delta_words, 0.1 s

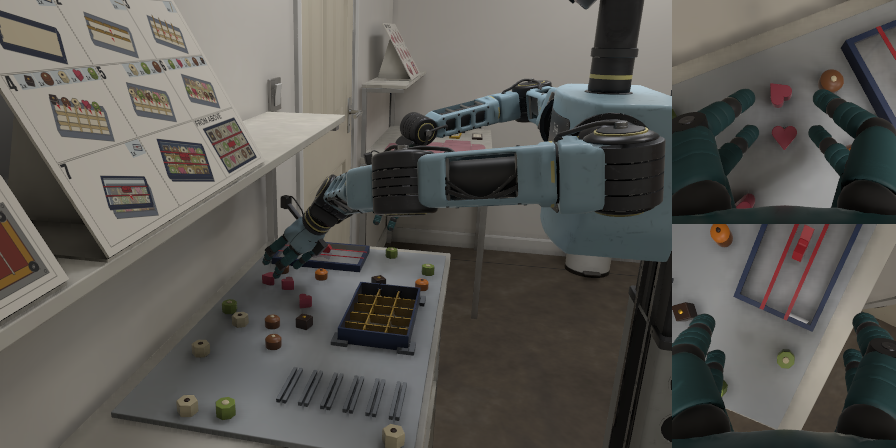R 100 420 1327, -41 91 -9, -20 0 98, 112, tips 19 -66 131, 19 66 131, -19 66 131, -19 -66 131. L -111 476 1160, -52 77 38, 60 1 80, 48, tips 19 32 131, 19 -32 131, -19 -32 131, -19 32 131. Base. Camera 1364, 0 32 95, 100 -1 0

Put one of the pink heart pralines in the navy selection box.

R right 0t500500500i500500500m500500500r500500500 L down 6 close 11t500494500i500505500m500505500r500495500 B500500500
